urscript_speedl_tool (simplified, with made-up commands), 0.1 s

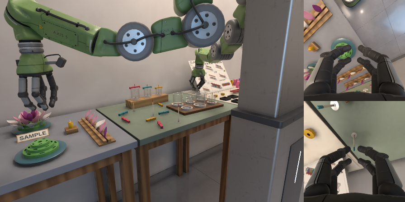R 324 265 1371, -3 95 30, -99 0 -10, 16, tips 18 -16 146, 18 16 146, -18 16 146, -18 -16 146. L -336 142 538, 0 100 0, -5 0 -100, 16, tips 18 16 146, 18 -16 146, -18 -16 146, -18 16 146. Base. Camera 1149, -1 26 97, 100 4 0

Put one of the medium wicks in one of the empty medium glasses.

right: speedl(in_tool([0.000, 0.000, 0.000, 0.00, 0.00, 0.00]), a=5)
right: rq_move(242)
right: set_thumb([0.000, 0.025, 0.000])
right: set_index([0.000, -0.026, 0.000])
right: set_middle([0.000, -0.021, 0.000])
right: set_ring([0.000, 0.021, 0.000])
left: speedl(in_tool([0.000, 0.000, 0.000, 0.00, 0.00, 0.00]), a=5)
left: rq_move(223)
left: set_thumb([0.000, 0.000, 0.000])
left: set_index([0.000, 0.000, 0.000])
left: set_middle([0.000, 0.000, 0.000])
left: set_ring([0.000, 0.000, 0.000])
set_base([0.000, 0.000, 0.00])
